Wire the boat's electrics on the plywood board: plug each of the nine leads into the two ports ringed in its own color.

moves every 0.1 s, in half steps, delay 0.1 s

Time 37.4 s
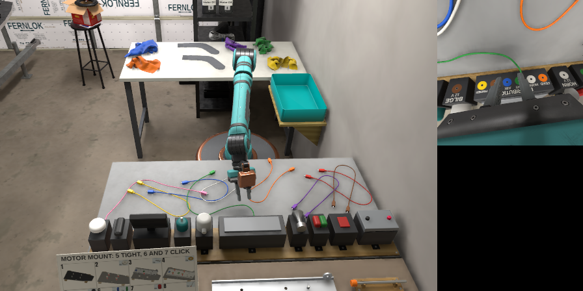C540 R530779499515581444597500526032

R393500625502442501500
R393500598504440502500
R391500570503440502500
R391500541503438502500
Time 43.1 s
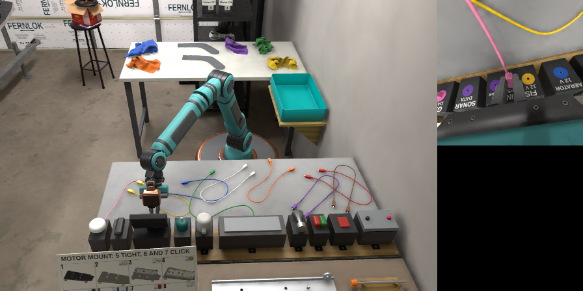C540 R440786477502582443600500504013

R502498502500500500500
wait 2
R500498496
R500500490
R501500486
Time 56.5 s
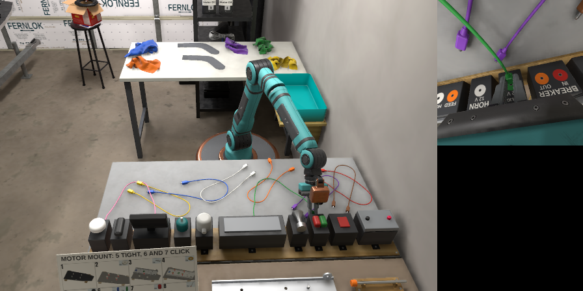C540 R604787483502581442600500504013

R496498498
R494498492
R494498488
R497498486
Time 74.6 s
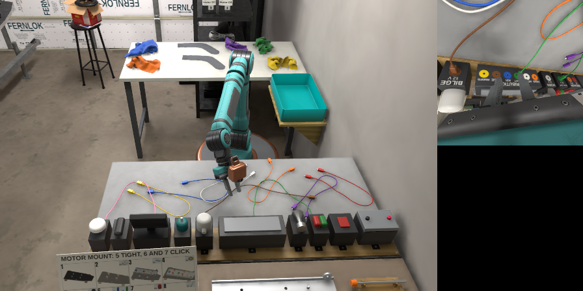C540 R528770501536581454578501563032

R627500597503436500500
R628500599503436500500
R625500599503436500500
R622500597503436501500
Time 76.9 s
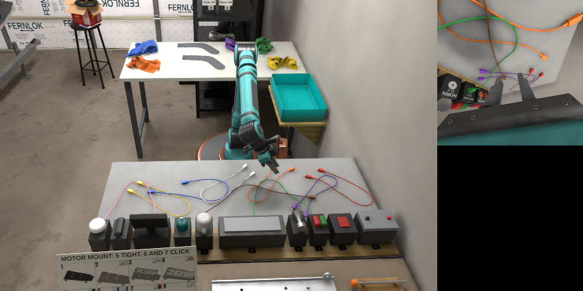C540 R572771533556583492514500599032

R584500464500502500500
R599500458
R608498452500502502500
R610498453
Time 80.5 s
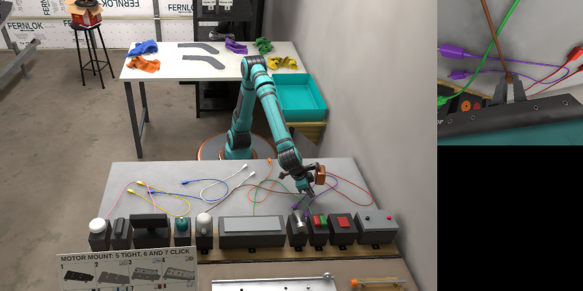C540 R611790515554584491517500599013

R429430477500532498500
R398454463498544498500
R374476459498554501500
R362492455498560501500
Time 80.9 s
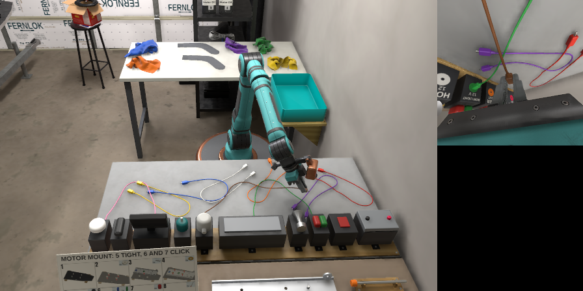C540 R593779508550584477543500590013

R359496454498562501500
R357498453498564501500
R357500452498564501500
R356500453499564501500
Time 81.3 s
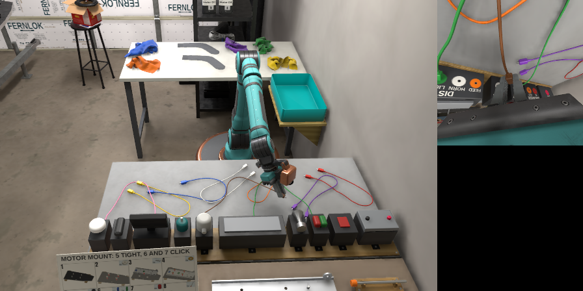C540 R567779499537583459575499566013

R355498455499562502500
R353498454499562502500
R357498452499562502500
R367500449499558502500
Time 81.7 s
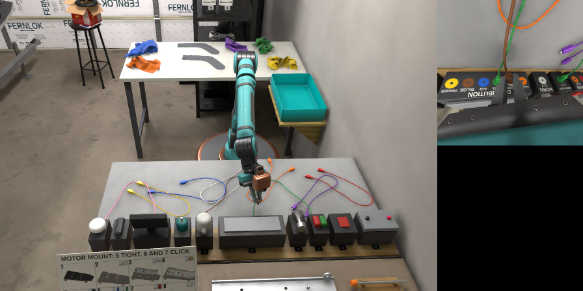C540 R540778490518583448595499532013

R382502448499552502500
R414518453500538502500
R447536462498524502500
R476540476498512502500
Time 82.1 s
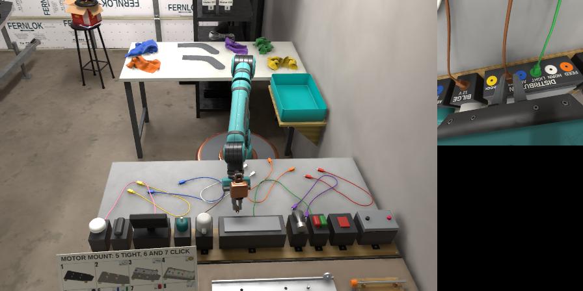C540 R522782481504583445600500506013

R491534489
R498518498
hold
hold
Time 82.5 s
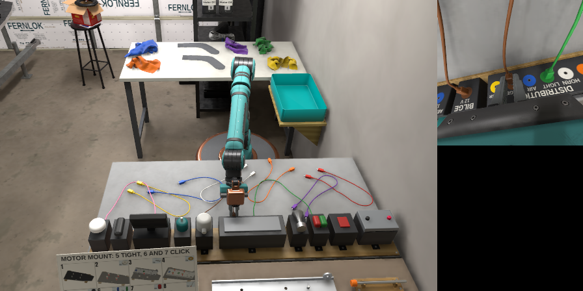C540 R521787480502583444600500504013

hold
hold
hold
R502498500
R504498500
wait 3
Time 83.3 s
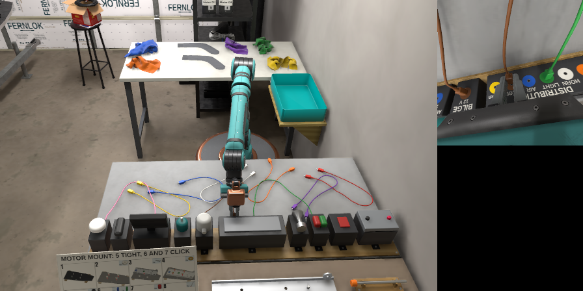C540 R522787480502583444600500504013

R498498498
R496500494
R496500488502500500500
R499498486
R501498484
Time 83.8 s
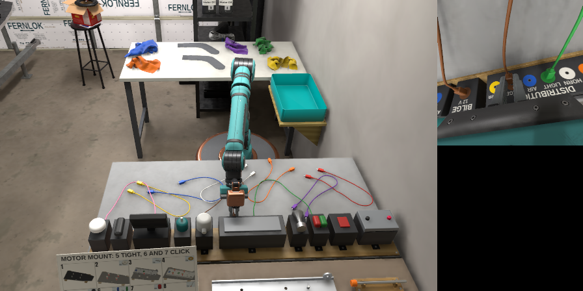C540 R521787478502583445600500504013

R503498484
R503496484
R503496482498500500500
R502496486
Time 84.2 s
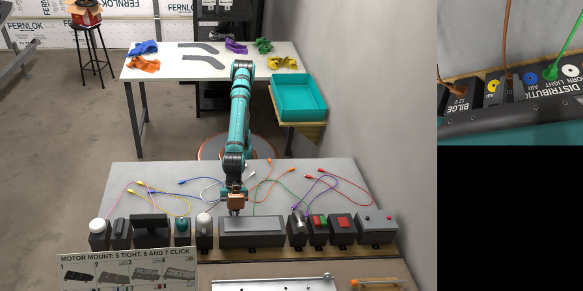C540 R521787475502584446600500504013

R500496488
R500496490
R500496494
R500496500
R500496504
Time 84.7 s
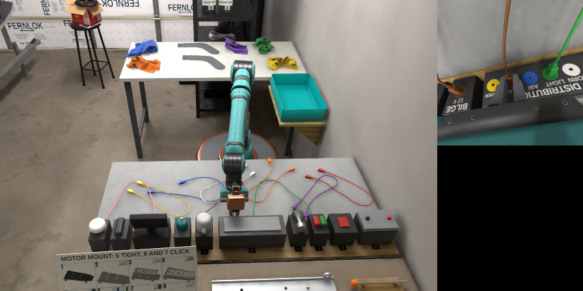C540 R521787475502584446600500504013

hold
R502496504
hold
hold
R502496504500500500519
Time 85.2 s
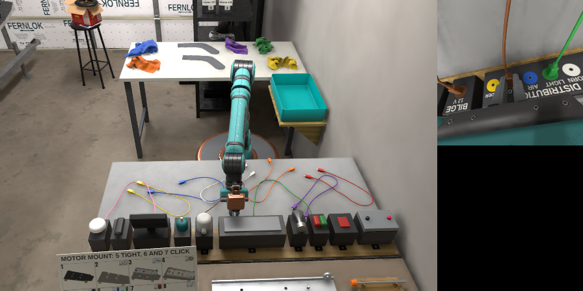C540 R521787475502583445600500504013

hold
hold
hold
R500488502
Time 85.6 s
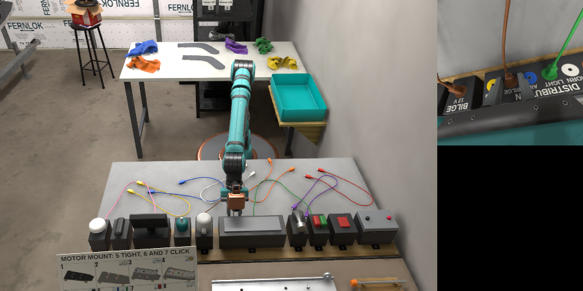C540 R521787475502583445600500504032

R500472502
R495458518500502500500
R486454544500508500500
R471462585500520500500
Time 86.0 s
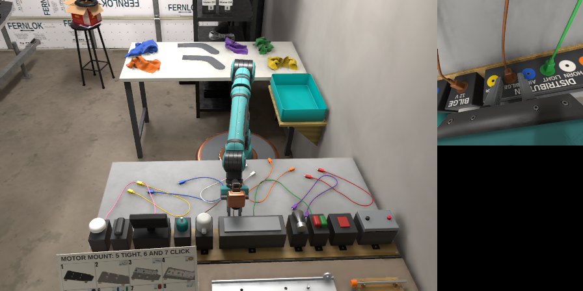C540 R521782477501583445600500503032

R450478631500536500500
R431490665498552500500
R417496686498564500500
R412498684500570500500
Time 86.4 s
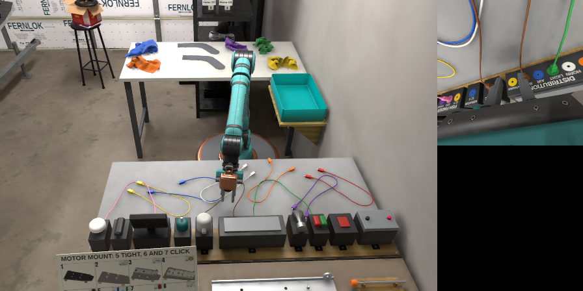C540 R511778501488583445598500478032

R409500670501572502500
R411500641501572502500
R411500612501572502500
R414498582501572502500
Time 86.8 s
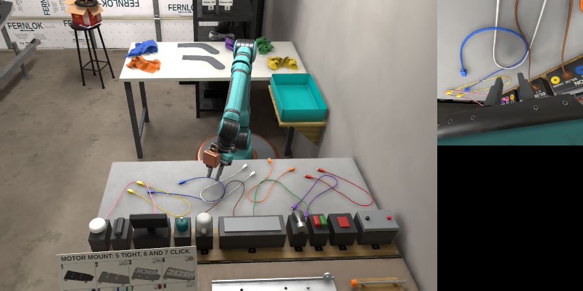C540 R494779531465583456578499437032

R415498558501572501500
R423498536502566501500
R434500518502558501500
R452500504501544503500
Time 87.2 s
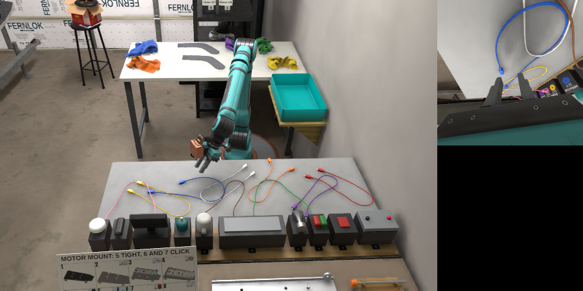C540 R479779541450583475544499410032

R471504492501528503500
R488502487501514503500
R496500492
hold
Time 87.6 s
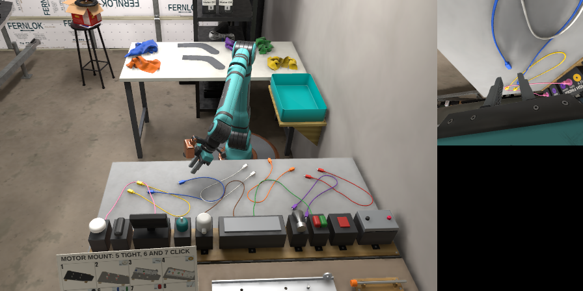C540 R474780540445582484528500404032

R499496502500500500500
hold
hold
R498498501500498500500
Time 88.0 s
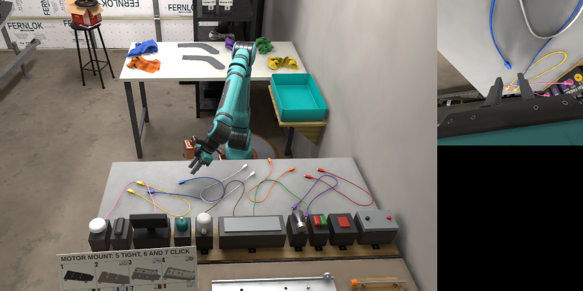C540 R474779540445582485527500404032

R492496500500494500500
R475496499500488500500
R459496496500482500500
R451500497500478500500
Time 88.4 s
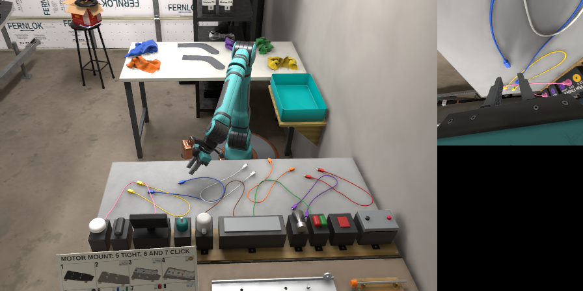C540 R470779539447582481534500406032

R453504496500478500500
R467524497500484500500
R483546499
R495570502
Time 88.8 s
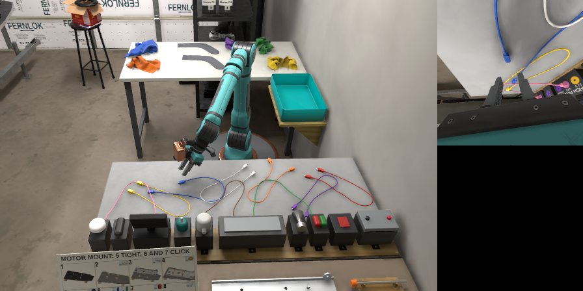C540 R463784538449583476544500410032

R499580502
R501566503
R502542501
R503516504
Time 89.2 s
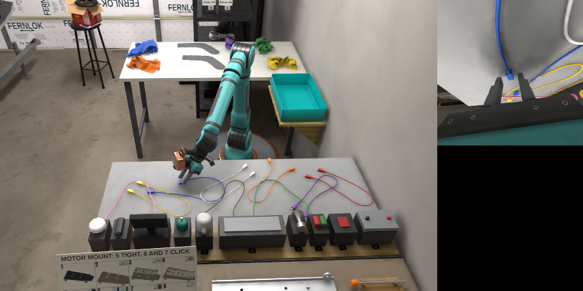C540 R462796539449583476544501410032

hold
hold
R500496500500498500468
hold
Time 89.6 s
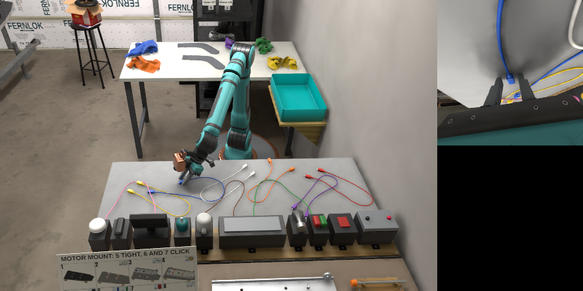C540 R462797539449583476544500410032

hold
hold
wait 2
R501488503
R504476502
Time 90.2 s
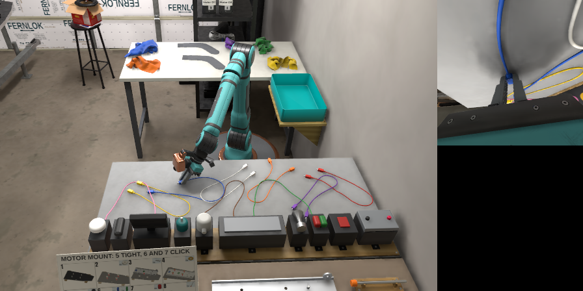C540 R462797539449583475544501410013

R507448499498498499500
R515424492500494500500
R532414476500484500500
R556422457500474500500
